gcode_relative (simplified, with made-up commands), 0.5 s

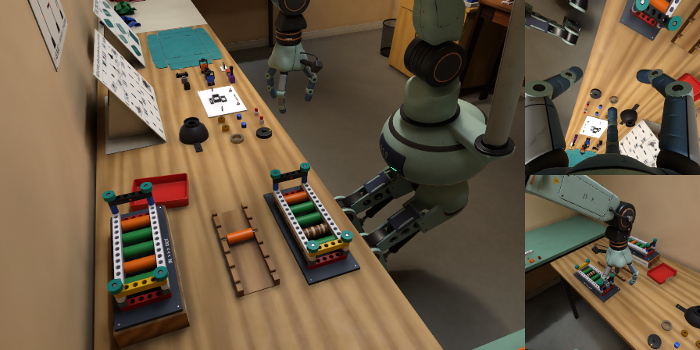R 382 9 221, 0 -1 -100, 100 -2 0, 84, tips 0 -55 147, 41 24 147, -41 24 147. Base. Camera 647 838 683, -17 -75 -64, -97 25 -3

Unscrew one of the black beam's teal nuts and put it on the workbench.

G91 G1 X26.0 Y52.6 Z-21.2 A0.4 B0.3 C-52.9 S52.2
M100 (thumb) 0.0 16.5 0.1
M100 (index) -9.5 -5.1 0.1
M100 (middle) 9.5 -5.1 0.1
